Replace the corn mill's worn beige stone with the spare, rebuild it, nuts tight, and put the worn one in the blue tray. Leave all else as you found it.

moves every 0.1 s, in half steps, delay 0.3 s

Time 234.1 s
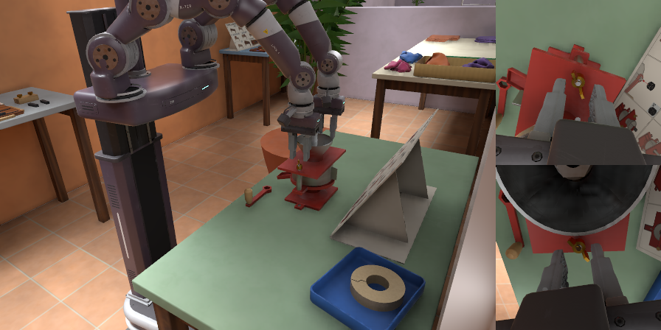C526 R524612487499600501592501461029e476504488 L551612526500600498592500462030e510501545

hold
R498522499501452498500 L497520501502452501500
R496542499499410497500 L497540501503410499500
R496536499498426499500 L497536501503426499500
R500514500498466499471 L498514499500466500471
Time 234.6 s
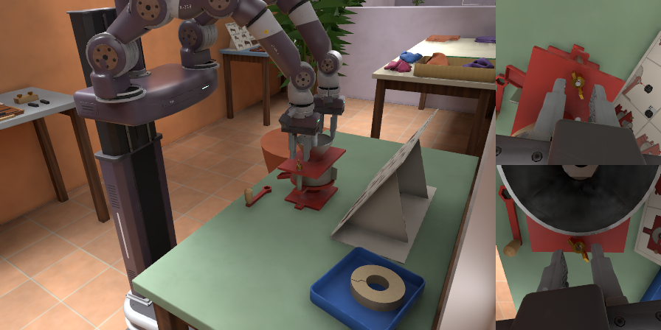C526 R524614487500600501596501473029e477506488 L551613526500600499597500474030e511502545

R497502501 L497502501500490500500
hold
L497498501
R497498501501508498500 L497498501501508498500
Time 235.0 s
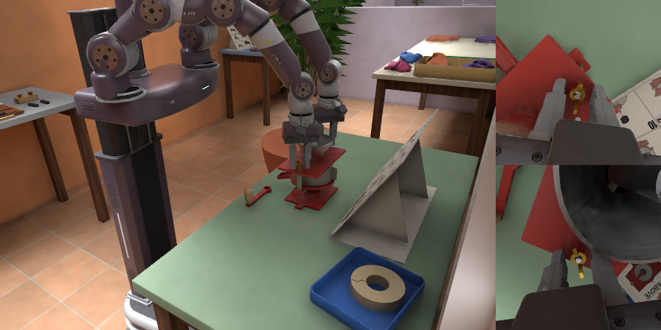C526 R524619487499600500600501508016e478509488 L551619526500600500600500509016e512506544

R497498501501550498500 L497498501501550498500
R497498501501596498500 L497498501500594500500
R497498501501614498500 L497498501501614498500
R497498501501620498500 L497498501501620498500
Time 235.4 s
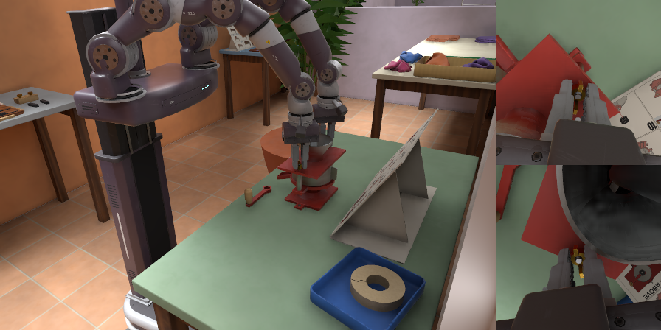C526 R524619487499600500600501501015e478509488 L551619526500600500600500502016e512506544

R497500501501618498500 L497498501500618500500
R497500501501620498500 L497498501500620500500
R497500501501620498500 L497498501500620500500
R498500499501620498500 L497498501500620500500
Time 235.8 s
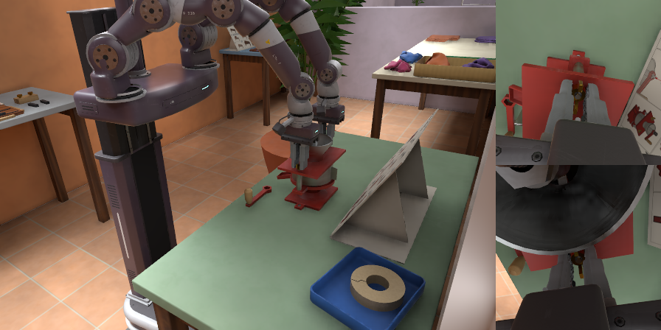C526 R524619487499600500559500419015e478509488 L551619526500600500559500420016e512506544

R498500499501618498500 L497498501500618500500
R498500499501620498500 L497498501500620500500
R498500499501620498500 L497498501500620500500
R498500499501620498500 L497498501500620500500
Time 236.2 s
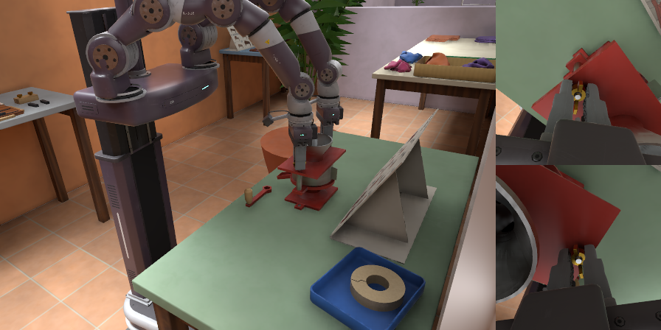C526 R524619487500600500484500401015e478509488 L551619526500600500485500401016e512506544

R498498499501620498500 L497498501500620500500
R498498499501614498500 L497498501500614500500
R498498499501576498500 L497498501500576500500
R498498499501538498514 L497498501500538500514
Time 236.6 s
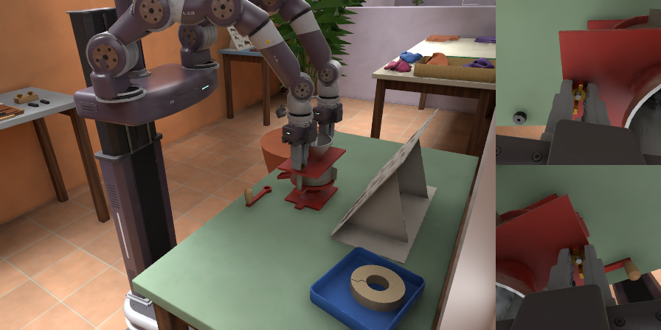C526 R524619487500600500413499451015e478509489 L551619526500600500413500450016e512506544

R496498499501514498500 L497498501500514500500
hold
R498498499
R500494500500492500500 L498494499500492500500
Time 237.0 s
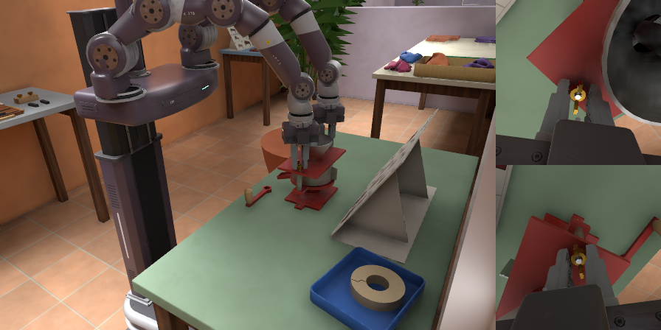C526 R524619487500600500400500497029e478509488 L551619526500600500400500497030e512506544

R498472499500450500500 L498470499500450500500
R498452499500404500500 L498450499500404500500
R496462501500384500500 L496460499500384500500
R496486501500382500500 L496484499500382500500
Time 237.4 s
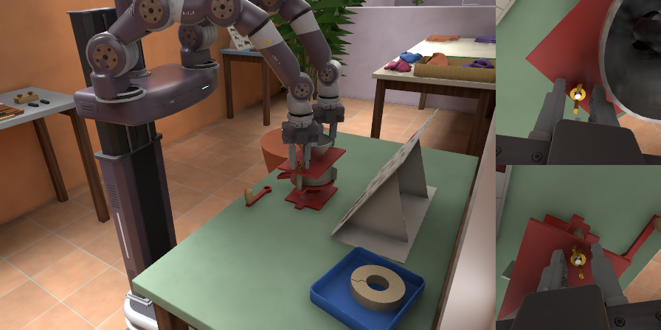C526 R524617487500600500402500482029e477508488 L552616526500600500402500481030e511505544

R498496499500380500500 L498498499500380500500
R501500498498380499500 L500500500500380500500
R498498499498378499500 L498498499500378500500
R497498501498378499500 L497496501500378500500
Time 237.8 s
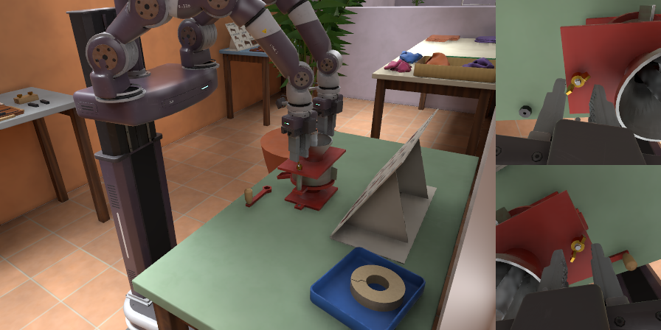C526 R524612487500600500441500419029e476504488 L551611526500600500442500419030e510501545

R496498501500380500500 L496498501500380500500
R496498501500380500500 L498498499498380499500
R498498499498380499500 L498498499498380499500
R498498499498388499500 L498498499500388500500
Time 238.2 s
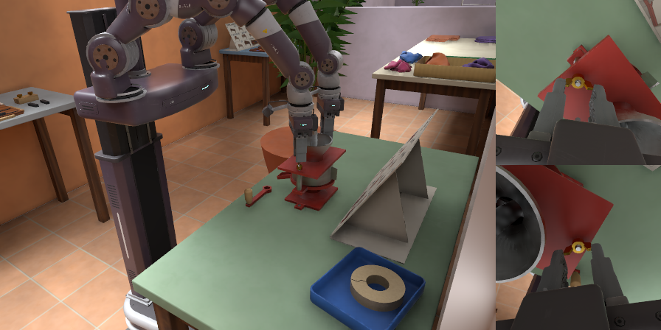C526 R524612487500600500528500404029e476504488 L551612526500600500528500404030e510501545

R498500499498432499500 L498498499500432500500
R498498499500476500500 L498498499500476500500
hold
hold
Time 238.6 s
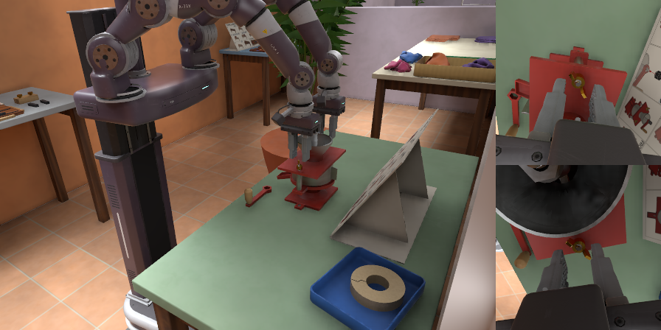C526 R524612487500600500591500458029e476504488 L551612526500600500591500458030e510501545

hold
hold
hold
R496498501
hold
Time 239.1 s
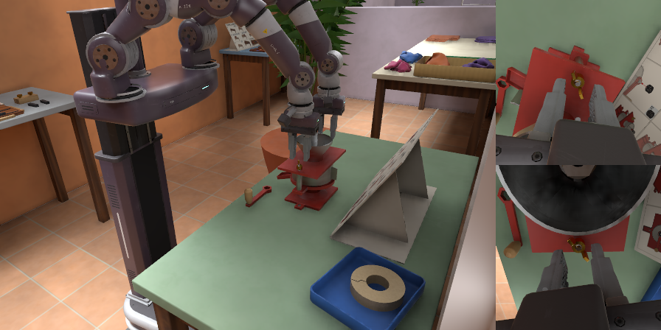C526 R524612487500600500591500459029e476504488 L551612526500600500591500460030e510501545

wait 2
R498522499498450499500 L497522501500450500500
R498544499498408499500 L497542501500408500500
R498538499500426500500 L498536499501426498500
R500516500500468500471 L498516499501468498471
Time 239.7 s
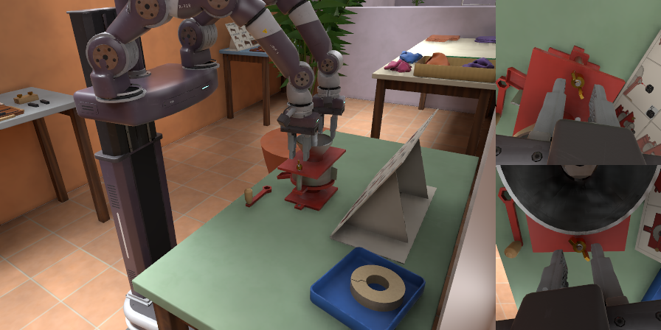C526 R524613487500600500593500463029e476505488 L552612526500600500593500463030e511503544

hold
L497498501499498497500
hold
R496498501501508498500 L497498501500508500500
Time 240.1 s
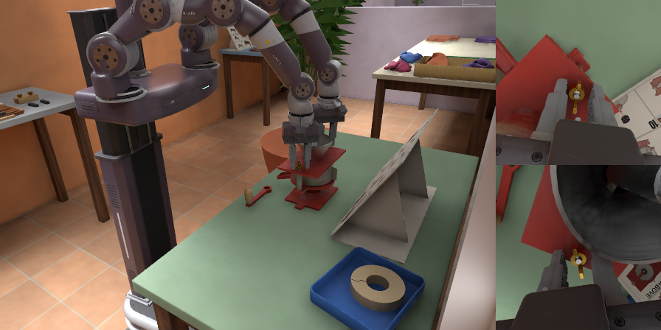C526 R524619487499600500600501506016e478510488 L551619526500600500600500507016e512506544

R496498501501550498500 L497498501500550500500
R496498501501594498500 L497498501500594500500
R496498501501616498500 L497498501500616500500
R496498501500620500500 L497498501500620500500
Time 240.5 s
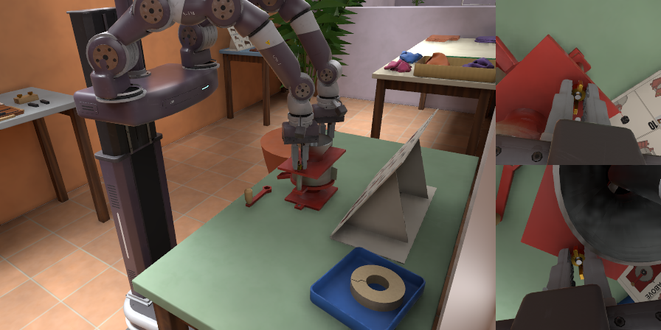C526 R524619487500600500600500500015e478510488 L551619526500600500600500501016e512506544

R496498501500622500500 L497498501500622500500
R496498501501620498500 L497498501500620500500
R496498501501620498500 L497498501500620500500
R496498501502620501500 L497498501500620500500
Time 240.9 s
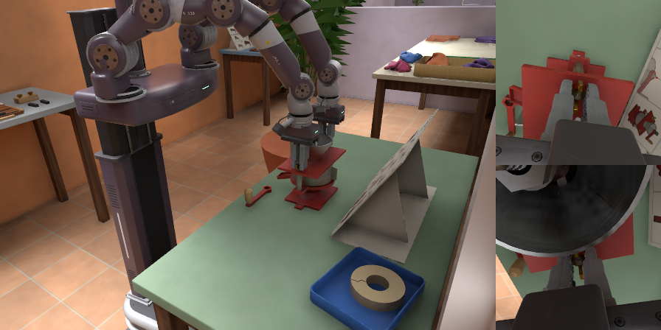C526 R524619487500600500566500425015e478510489 L551619526500600500567500426016e512506544

R496498501502622501500 L497498501500620500500
R496498501502620501500 L497498501500620500500
R496498501502620501500 L497498501500620500500
R496498501503620499500 L497498501500620500500
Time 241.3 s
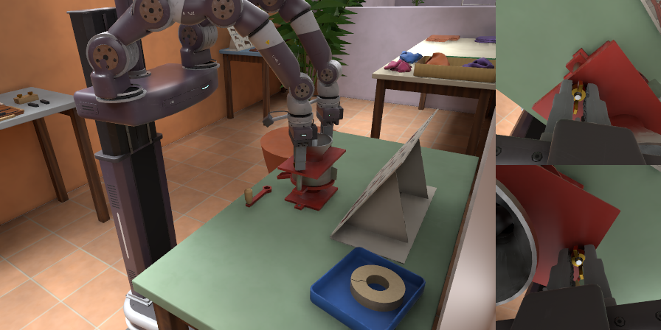C526 R524620487500600499472500404015e478510489 L551619526500600500473500404016e512506544

R496498501503622499500 L497498501500620500500
R496498501503614499500 L497498501500612500500
R496498501503576499500 L497498501500576500500
R496496501501538498514 L497498501500538500514
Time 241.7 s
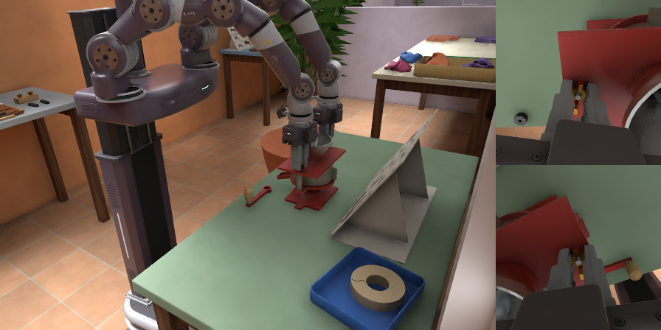C526 R524620487500600499412499452015e478510489 L551619526500600500413500451016e512506544

L497498501500514500500
L497498501500504500500
hold
R500496500500492500500 L498494499500492500500
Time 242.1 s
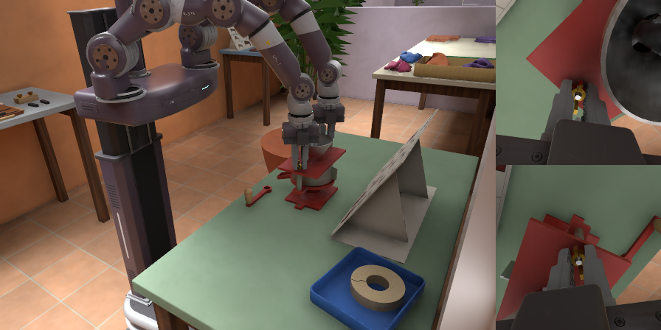C526 R524620487499600500400499499029e478509489 L551619526500600500400500498029e512507544

R500472500500452500500 L498472499500450500500
R498452499500406500500 L498450499500404500500
R496462501500384500500 L496460501500384500500
R496484501500382500500 L496484499500382500500
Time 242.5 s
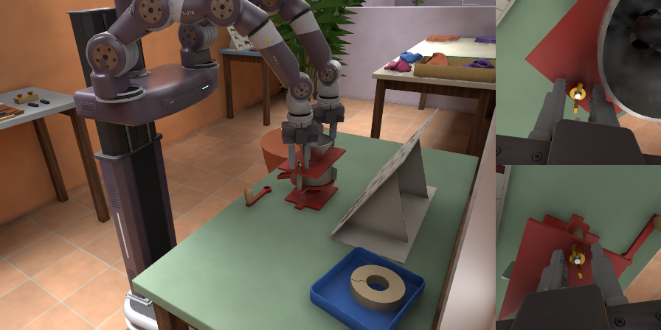C526 R524619487500600500400500492029e477508489 L551618526499600500400499491030e511505544

R498496499500380500500 L499498497500380500500
R501500498497380501500 L501500498500380500500
R498500499497378501500 L500498500500378500500
R496498501500378500500 L497498501500378500500
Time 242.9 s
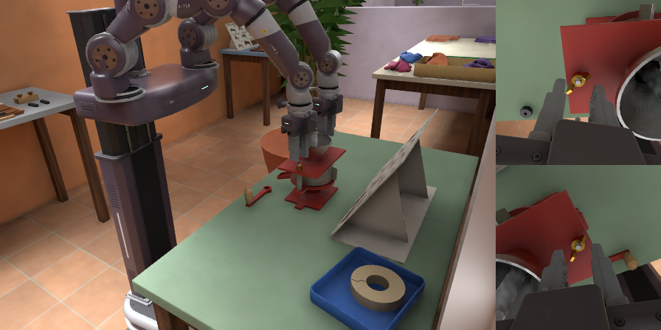C526 R524612487500600500449500414029e476504488 L551612526500600500450500413030e510501545

R496498501500380500500 L496496501500382500500
R496498499498382499500 L496498501498382499500
R498498499498382499500 L498498499498380499500
R498498499500388500500 L498498499500388500500
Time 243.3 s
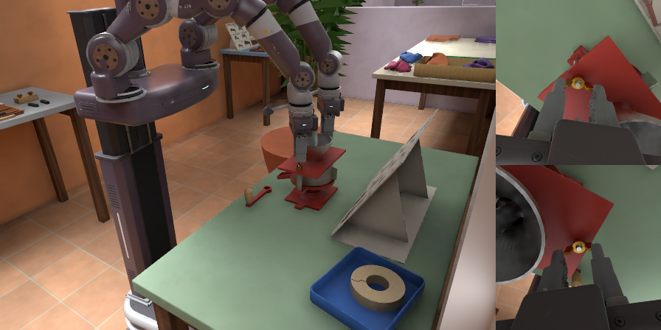C526 R524612487500600500526500403029e476504488 L551612526500600500527500404030e510501545

R498498499500428500500 L498498499500430500500
L498498499500474500500
hold
hold
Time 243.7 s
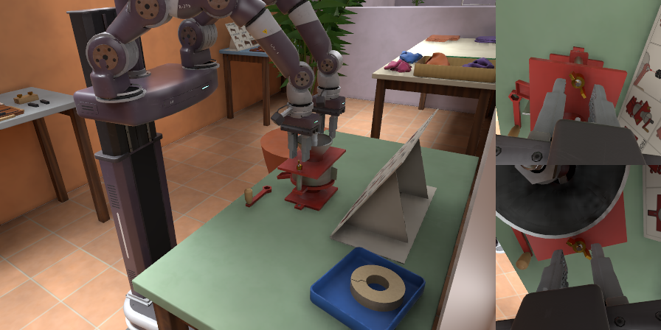C526 R524612487500600500589500454029e476504488 L551612526500600500589500454030e510501545

R497524501500452500500 L496522501500452500500
R498544499500410500500 L496542501500410500500
R498538499500428500500 L498536499501428498500
R500514500499472497471 L498516499501470498471
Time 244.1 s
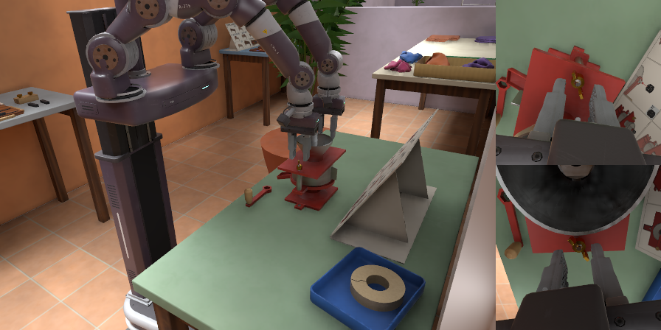C526 R524613487500600500592500461029e476506488 L552612526500600500593500462030e511503544

R496502501
L497498501
hold
R496498501500508500500 L497498501500508500500
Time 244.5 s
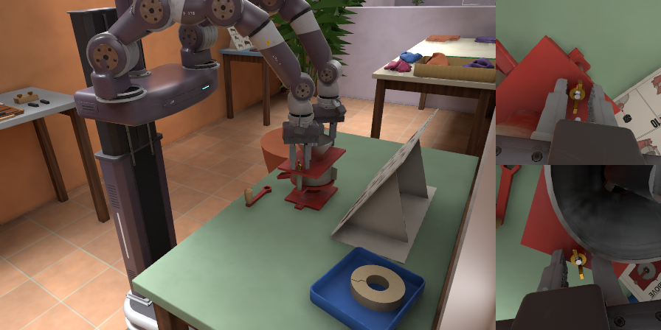C526 R524620487500600500600500503016e478510489 L551619526500600500600500505016e512506544

R496498501500550500500 L497498501500550500500
R496498501502596501500 L497498501500596500500
R496498501502616501500 L497498501500616500500
R496498501502620501500 L497498501500620500500
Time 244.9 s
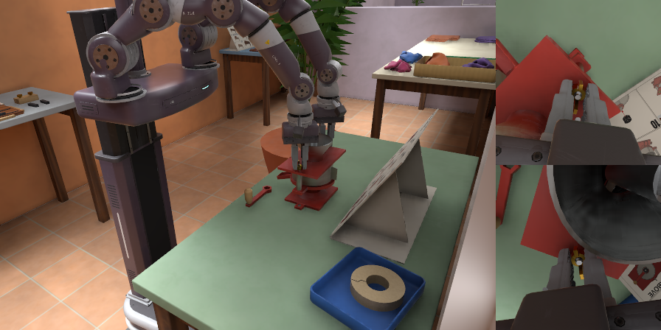C526 R524620487500600500600500495015e478510489 L551619526500600500600500498016e512506544

R496498501502620501500 L497498501500620500500
R496498501502620501500 L497498501500618500500
R496498501502620501500 L497498501500618500500
R496498501503622499500 L497498501500620500500
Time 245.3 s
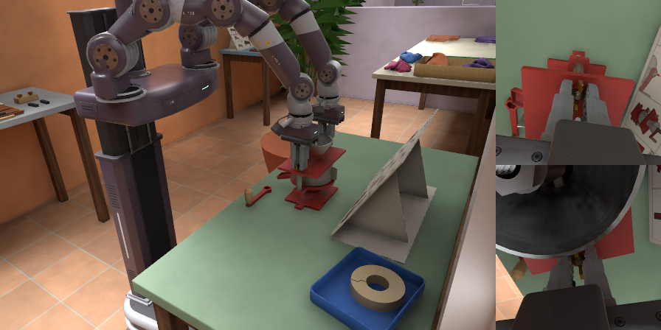C526 R524620487500600500563500422015e478510489 L551619526500600500564500423016e512506544

R496498501503620499500 L497498501500618500500
R496498501502620501500 L497498501500618500500
R496498501502620501500 L497498501500620500500
R496498501503620499500 L497498501500620500500
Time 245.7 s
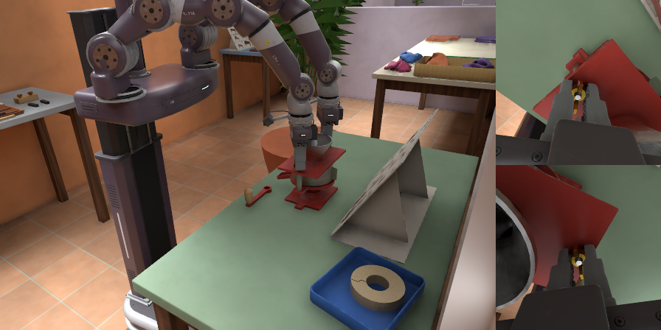C526 R524620487500600499479499402015e478510489 L551619526500600500481500402016e512506544

R496498501503620499500 L497498501500618500500
R496498501503614499500 L497498501500614500500
R496498501503578499500 L497498501500578500500
R496498501501538498514 L497498501500536500514
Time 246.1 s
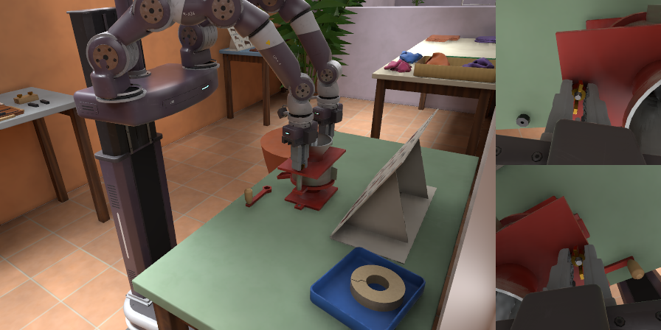C526 R524620487499600499406499465015e478510489 L551619526500600500407500464016e512506544

R496498501501516498500 L497498501500514500500
hold
hold
R500494500500492500500 L499494497500490500500
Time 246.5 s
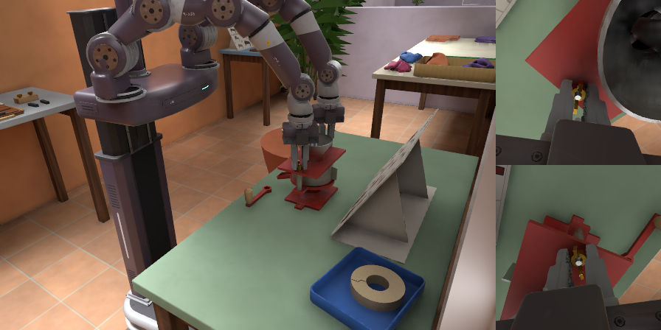C526 R524620487499600499400500502029e478510489 L551619526499600500400499501030e512507544

R500470500500450500500 L499472497500450500500
R498450499500404500500 L496450499500406500500
R494462500500384500500 L496460501500384500500
R496486501500382500500 L496484501500380500500
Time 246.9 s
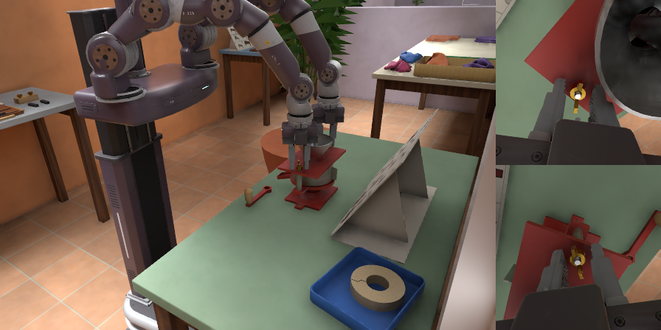C526 R524619487500600500400500496029e477508489 L551618526499600500400499494030e512505544

R498498499500380500500 L498498499500380500500
R501500498498378499500 L500500500500380500500
R498500499498378499500 L500498500500378500500
R496498501497380501500 L497496501500378500500
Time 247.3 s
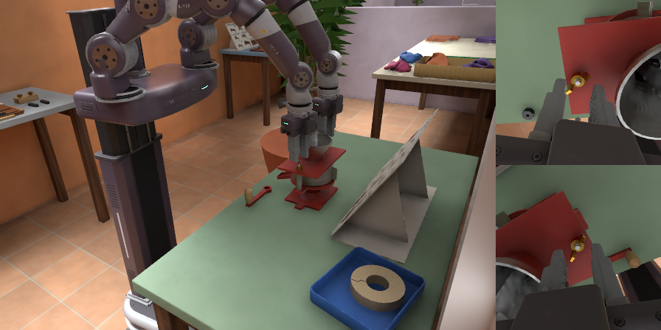C526 R524612487500600500436500423029e476504488 L551612526500600500438500421030e510501545

R496496501498382499500 L496496501500382500500
R497498501500382500500 L496498499498382499500
R498498499500380500500 L498500499498380499500
R498498499498386499500 L498498499500386500500
